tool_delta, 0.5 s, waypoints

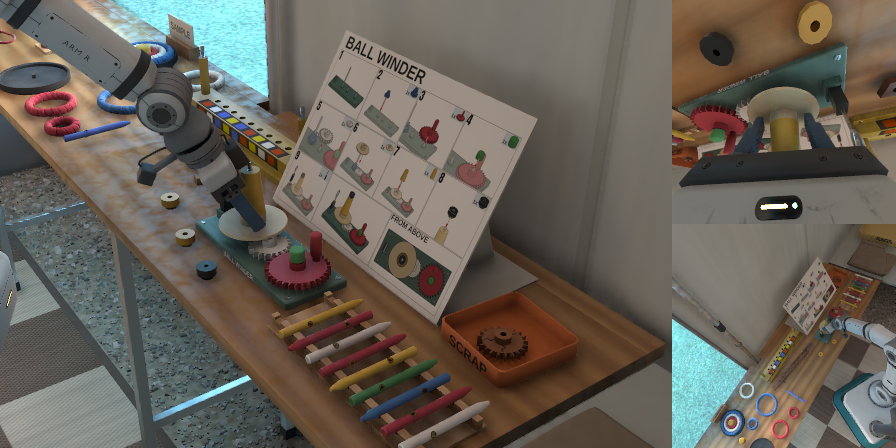R -130 683 1182, 46 87 16, -31 -1 95, 58. Base. Camera 745, 0 51 86, 100 0 0

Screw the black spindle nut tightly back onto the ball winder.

R507495435500504493500 B500500500
